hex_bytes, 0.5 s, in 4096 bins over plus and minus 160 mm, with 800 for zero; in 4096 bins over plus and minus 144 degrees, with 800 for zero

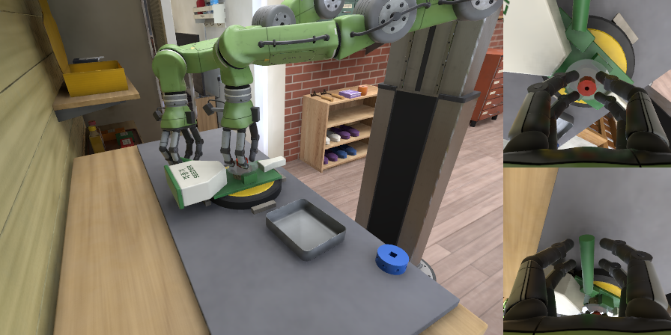R -199 343 687, 3 98 -19, 49 16 86, 37, tips 18 -27 147, 18 27 147, -18 27 147, -18 -27 147. L -35 311 619, 0 100 0, 38 0 92, 24, tips 18 20 146, 18 -20 147, -18 -20 147, -18 20 146. Base. Camera 411, -2 48 88, 100 3 0

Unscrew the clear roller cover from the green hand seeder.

7FD807802800800800CD58008657FA8007A18098007A180980085F809800800800800800800E858007B48068008688008008688008007C17FF800800800
